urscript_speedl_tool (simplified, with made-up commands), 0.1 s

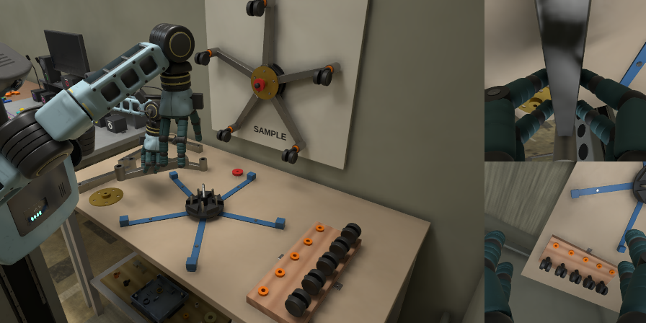R -135 317 675, 0 100 0, 15 0 99, 112, tips 19 -66 131, 19 66 131, -19 66 131, -19 -66 131. L -344 590 1081, -23 97 -10, 42 1 -91, 19, tips 19 17 130, 19 -18 131, -19 -17 131, -19 17 131. Base. Camera 715, -1 46 89, 100 1 0

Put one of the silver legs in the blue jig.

right: speedl(in_tool([0.000, 0.000, 0.000, 0.00, 0.00, 0.00]), a=5)
right: rq_move(0)
right: set_thumb([0.000, 0.000, 0.000])
right: set_index([0.000, 0.000, 0.000])
right: set_middle([0.000, 0.000, 0.000])
right: set_ring([0.000, 0.000, 0.000])
left: speedl(in_tool([-0.018, 0.249, 0.022, 0.04, 0.01, 0.32]), a=5)
left: rq_move(245)
left: set_thumb([0.000, 0.000, 0.000])
left: set_index([0.000, 0.000, 0.000])
left: set_middle([0.000, 0.000, 0.000])
left: set_ring([0.000, 0.000, 0.000])
set_base([0.000, 0.000, 0.00])
